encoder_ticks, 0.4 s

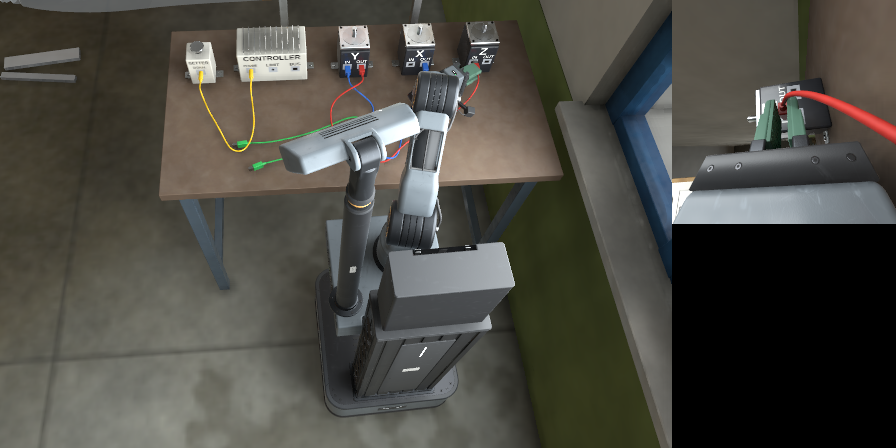R joints 15 36 112 -128 68 64, 558 -276 915, 48 -88 -1, -2 1 -100, 12. Torso joints 386. Base. Camera -526 281 2163, 45 -7 -89, -11 -99 3
2220,2458,3318,588,2818,2782,12,386,0,0,2048

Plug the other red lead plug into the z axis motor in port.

2220,2478,3306,584,2824,2789,0,386,0,0,2048
